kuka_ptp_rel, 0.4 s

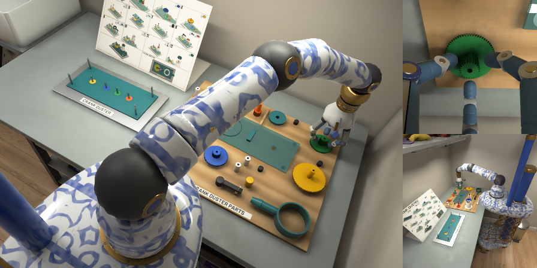R joints 15 74 -32 50 35 64 -103, 615 -290 46, 0 0 -100, 48 88 0, 39, tips 0 -26 147, 24 14 146, -24 14 146. Torso joints 592. Base. Camera -103 -179 785, 56 24 -79, 48 -87 7

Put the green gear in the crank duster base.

PTP_REL {A1 0.21, A2 0.74, A3 0.29, A4 -0.34, A5 0.00, A6 -0.50, A7 0.04}
GRIP(24.5)
SET_thumb({thumb_x 0.0, thumb_y 6.2, thumb_z 0.0})
SET_index({index_x -4.5, index_y -3.4, index_z 0.0})
SET_middle({middle_x 4.4, middle_y -3.3, middle_z 0.0})
